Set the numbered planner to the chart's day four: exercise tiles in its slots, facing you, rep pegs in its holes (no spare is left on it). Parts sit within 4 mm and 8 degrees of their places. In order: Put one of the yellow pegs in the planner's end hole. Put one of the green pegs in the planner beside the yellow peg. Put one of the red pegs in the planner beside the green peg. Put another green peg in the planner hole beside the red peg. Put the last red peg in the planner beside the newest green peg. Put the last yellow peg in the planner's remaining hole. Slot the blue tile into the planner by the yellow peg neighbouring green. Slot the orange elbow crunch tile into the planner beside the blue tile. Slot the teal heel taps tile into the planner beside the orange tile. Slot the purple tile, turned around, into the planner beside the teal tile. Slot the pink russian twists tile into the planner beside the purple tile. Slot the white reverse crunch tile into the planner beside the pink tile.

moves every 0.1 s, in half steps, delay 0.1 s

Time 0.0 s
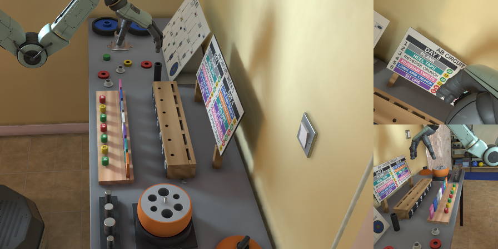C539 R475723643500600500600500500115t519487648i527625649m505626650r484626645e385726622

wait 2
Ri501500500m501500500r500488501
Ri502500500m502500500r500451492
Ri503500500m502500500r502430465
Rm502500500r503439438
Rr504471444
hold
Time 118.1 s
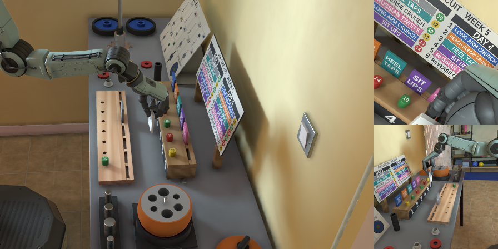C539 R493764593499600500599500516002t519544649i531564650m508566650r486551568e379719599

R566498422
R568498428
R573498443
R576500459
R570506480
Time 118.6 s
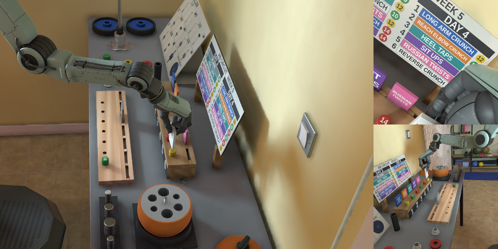C539 R513764574499600501599501516002t519544649i531564650m508566650r486551568e399708589

R563516498
R550522508
R527526507
R510524507
R500514504
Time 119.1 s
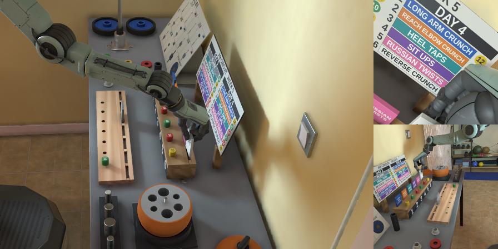C539 R526769573499600500599501516002t519544649i531564650m508566650r486551568e415695585

hold
hold
hold
hold
R501506502502508499500
R501510502503514497500
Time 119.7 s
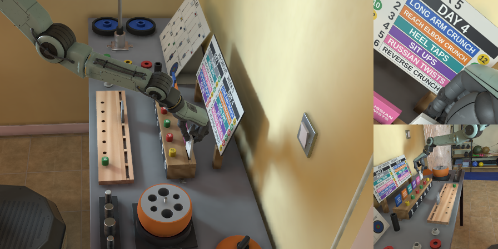C539 R526770574500600500599500516002t519544649i531564650m508566650r486551568e415695586

R501510502503510497500
R498510501
R500512500
R500516500t503519493i497487495m499492496r500501499
R500516500
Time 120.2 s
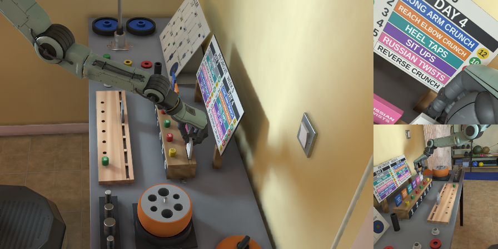C539 R526773574502600502600498509002t519544649i531564650m508566650r486551568e414696586

R500518500
R500516500
R500512500
R500506500
R500502500
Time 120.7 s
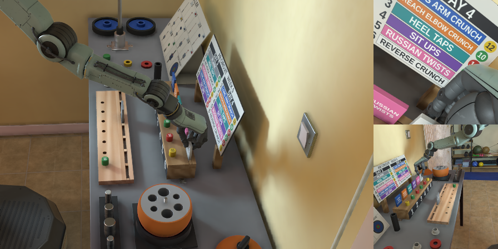C539 R526778574502600502600498509003t519543649i531564650m508566650r486552567e416694586

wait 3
Rt503515495i497491496m500494497
Rt501505499i499497499m500498499
Rt500499500i500501500m500501500
hold
Rt500499500i500501500m500501500
Ri500501500m500501500
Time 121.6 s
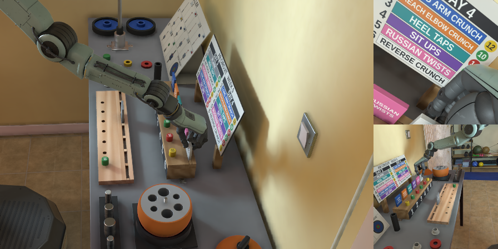C539 R526778574502600502600498509006t519541649i531565651m508568650r486552567e416694586

Rt500497500i500503500m500503500
Rt501494499i500509499m500507499r500498504
Rt501491500i500513500m500509500r500497507
Rt500490500i500513500m500511500r500497509
Rt500490500i500512500m500511500r500499507
Rt500489500i500510500m500511500r500500505
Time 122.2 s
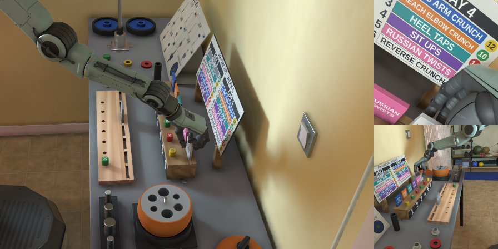C539 R526778574502600502600498509026t520533649i531578650m508577650r486549574e416694586

Rt500493500r500500503
Rt500497500r500500502
hold
Rt500501500r500500501
R500498500
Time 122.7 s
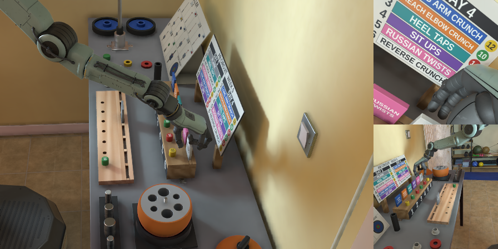C539 R526778574502600502600498509045t519523649i531588650m508588650r486549579e416694586

R500490500
R500478500
R498458501
R494444501
R479446496501498502500
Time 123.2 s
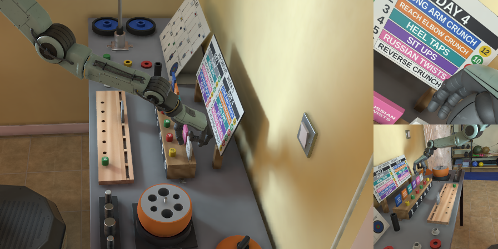C539 R526773574502600502600498509045t519524649i531588650m508588650r486549580e414696586

R462450493499498503500
R448458493499496503500
R427474489499494503500
R410488486499494503500
R408498486
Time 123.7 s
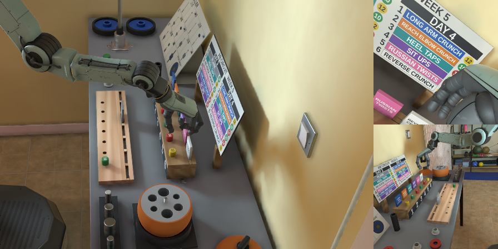C539 R514760572501600501599499512045t519524649i531588650m508588650r486549580e401707588

R417500487499496503500
R439504490499496503500
R462504493501496502500
R483502497
hold
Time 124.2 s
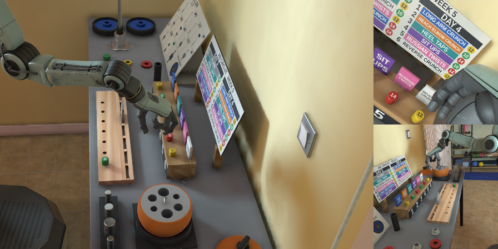C539 R494760569501600500599499515045t519524649i531588650m508588650r486549580e385716589

R500502500
hold
hold
hold
hold
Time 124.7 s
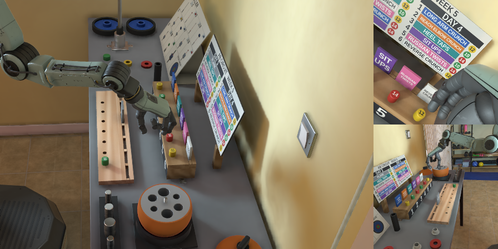C539 R494760569500600500599500516045t519524649i531588650m508588650r486549580e385716589

hold
hold
hold
hold
hold
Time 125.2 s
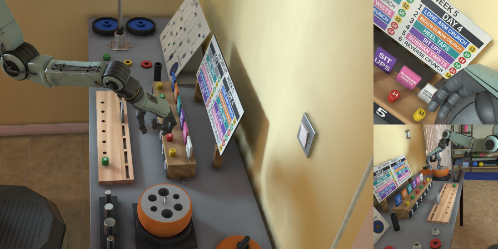C539 R494760569500600500599500516045t519524649i531588650m508588650r486549580e385716589

done
